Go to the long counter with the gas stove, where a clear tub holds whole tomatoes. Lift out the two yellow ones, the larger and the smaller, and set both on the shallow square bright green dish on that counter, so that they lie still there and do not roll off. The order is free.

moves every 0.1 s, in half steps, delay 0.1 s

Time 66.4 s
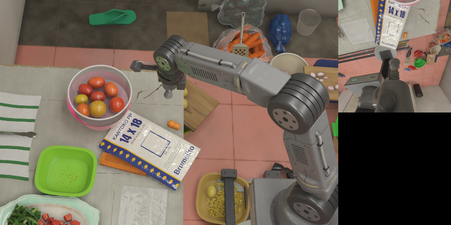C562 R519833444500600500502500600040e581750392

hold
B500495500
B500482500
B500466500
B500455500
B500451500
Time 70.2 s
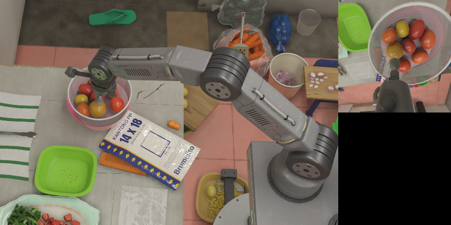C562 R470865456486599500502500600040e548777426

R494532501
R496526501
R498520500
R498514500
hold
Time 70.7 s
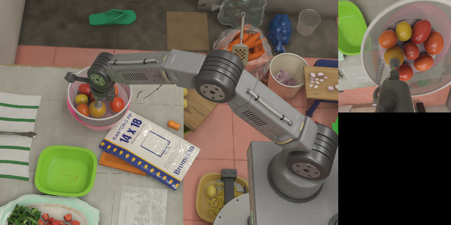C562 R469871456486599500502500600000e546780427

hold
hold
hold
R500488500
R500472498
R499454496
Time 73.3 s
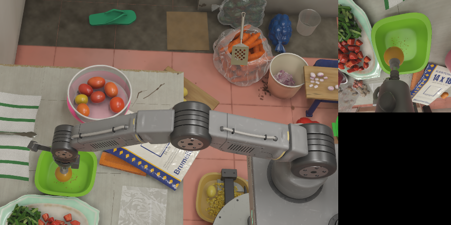C562 R445888410486599500502500600000e531802404

R500500500
hold
hold
hold
R500514500
R500530498
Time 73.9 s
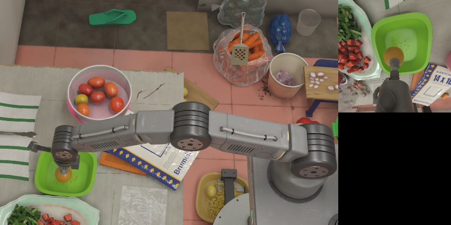C562 R446890410486599500501500600000e531803404

R500538498
R500536500
R500532500
R500526500
R500516500
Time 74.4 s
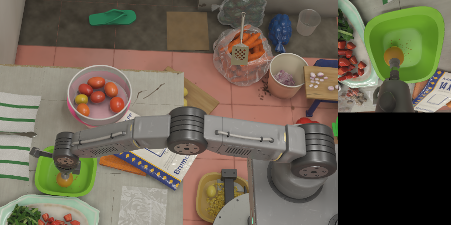C562 R445899409486599500501500600000e529809404

R500510500
hold
hold
hold
hold
R500504500500500500530
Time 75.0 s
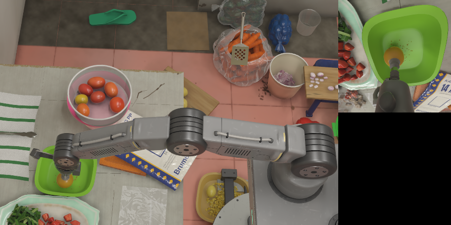C562 R445900409486599500502500600000e529810404

R500502500
R500498500
R500488502
R504470509
R506454519
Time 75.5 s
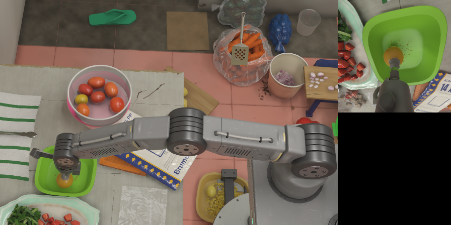C562 R446898410486599500501500600040e530807405

R507438535
R508426551
R513422563
R516422568
R517424572
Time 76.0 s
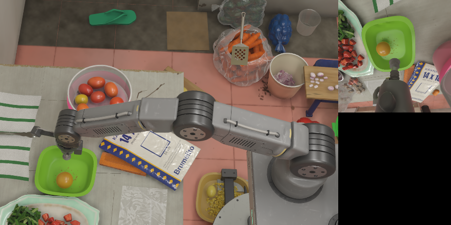C562 R448879423486599500501500600040e535793412

R518428576
R516432580
R517438584
R520450588
R521464592
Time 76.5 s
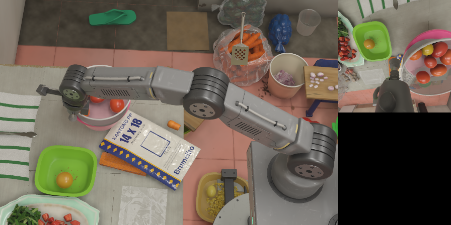C562 R453860445486599500501500600040e541786422

R517492584
R514520571
R510536547
R505534524
R502522508
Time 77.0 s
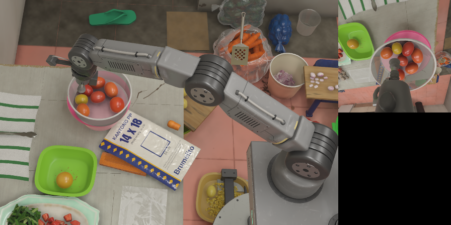C562 R457862464486599500501500600040e541791430

R500510502
hold
hold
R500500500
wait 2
R498514500
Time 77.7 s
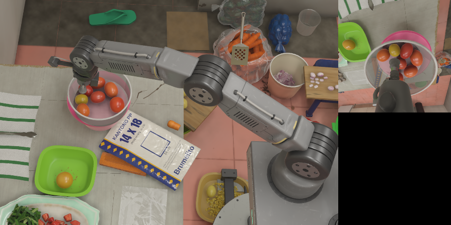C562 R457864465486599500501500600040e541792431

R496528501500500500460
R496536499
R496536499
R496534499
R496526501
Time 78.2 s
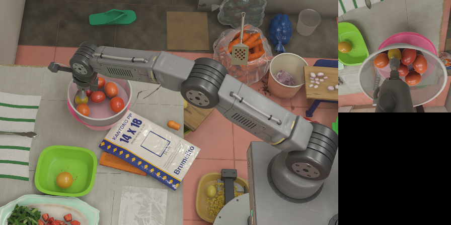C562 R456873464486599500501500600000e539797431

R498518500
R498512500
hold
hold
hold
R500490500
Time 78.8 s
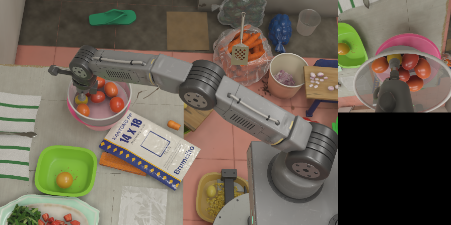C562 R456876464486599500501500600000e539799432

R500474500
R499454496
R498442492
R495430485
R492422473
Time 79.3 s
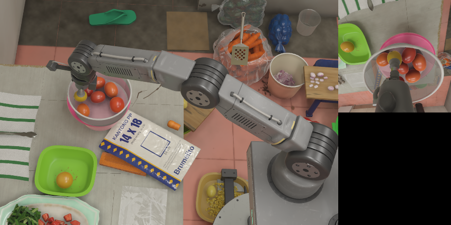C562 R455865463486599500502500600000e540793430

R488432449
R484454430
R482488420
R481518418
R482544424
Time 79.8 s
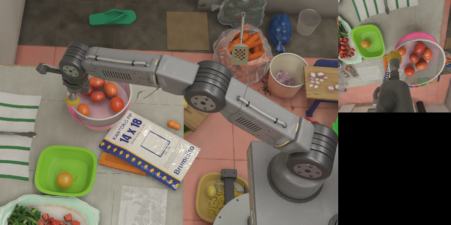C562 R452853446486599500501500600000e540787420

R484560430
R488570439
R489574447
R491580455
R490582463
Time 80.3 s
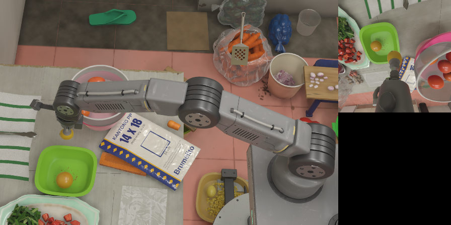C562 R448871428486599500502500600000e535794413

R492578473
R496572482
R498556490
R499540496
R500522498
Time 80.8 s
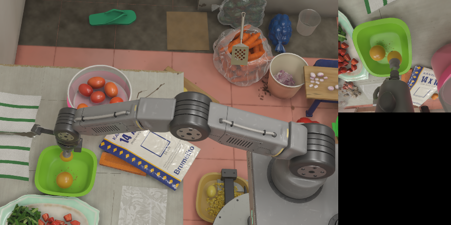C562 R446891423486599500501500600000e531805411

R500510500
R500502500
hold
hold
R500500500
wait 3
R500514500
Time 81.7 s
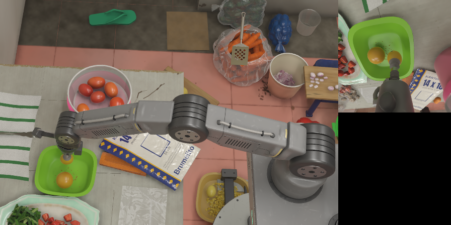C562 R446893423486599500501500600000e531806411

R500528500
R500536500
R500538500
R500532500
R500524500
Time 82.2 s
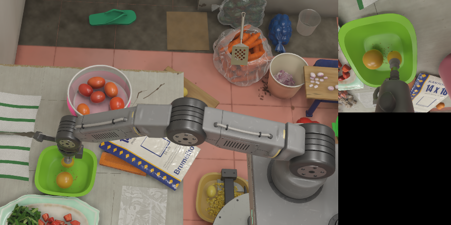C562 R446901423486599500501500600000e530812411

R500516500
R500512500
hold
hold
hold
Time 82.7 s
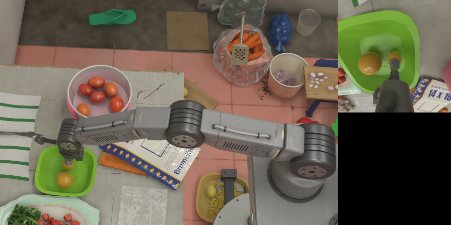C562 R446904423486599500501500600000e529814412

R500504500500500500530
hold
R500498500
R500490500
R500474500
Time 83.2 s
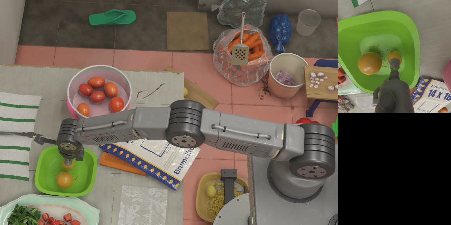C562 R446903423486599500501500600040e529813412

R502460500
R504448499
R508436500
R518430500
R526430499
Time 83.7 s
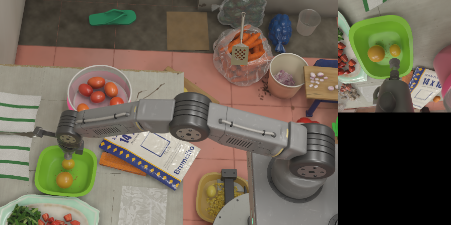C562 R449888423486599500501500600040e533799411

R533436499
R536446499
R533458499
R524470499
R512484500
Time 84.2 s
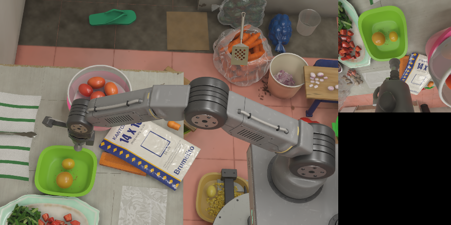C562 R457874423486599500501500600040e540783411

hold
hold
hold
hold
hold
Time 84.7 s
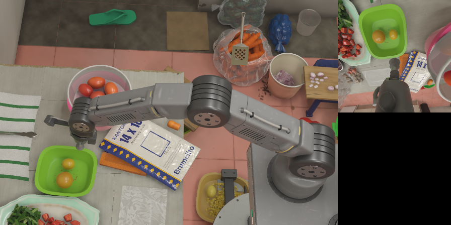C562 R458873423486599500501500600040e540783411

hold
hold
hold
hold
hold
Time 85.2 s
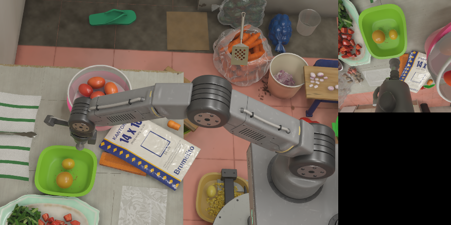C562 R457873423486599500501500600040e540783411

done
